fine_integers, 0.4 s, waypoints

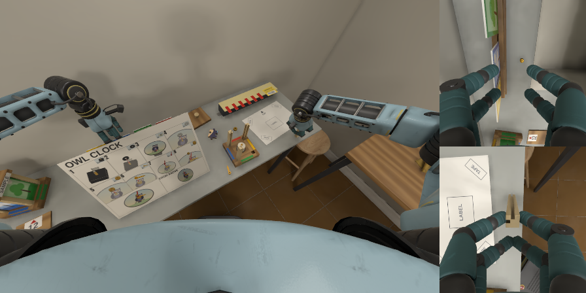R 524 -359 127, 22 -36 -91, -85 -53 0, 10, tips 19 -13 131, 19 13 131, -19 6 128, -19 -6 128. L 453 418 175, 0 0 -100, -86 -50 0, 34, tips 19 25 131, 19 -25 131, -19 -24 131, -19 25 131. Base. Head 0 60. Camera 121 0 670, 50 0 -87, 0 -100 0
52390,-35910,12690,25141,-14004,5541,1016,1856,-1315,13065,1857,1321,13093,-1857,578,12781,-1857,-557,12799,45344,41814,17517,27234,-15647,-39,3447,1858,2518,13084,1857,-2548,13108,-1857,-2445,13102,-1857,2468,13068,0,0,0,-8,10489

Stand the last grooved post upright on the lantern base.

51150,-33190,18124,27290,-11017,5000,0,1856,5,12552,1857,-777,12093,-1857,-742,12064,-1857,652,12193,45323,41804,17533,27229,-15646,-28,3521,1859,2603,13077,1857,-2558,13102,-1857,-2324,13046,-1857,2355,13056,6,38,2,35,10464
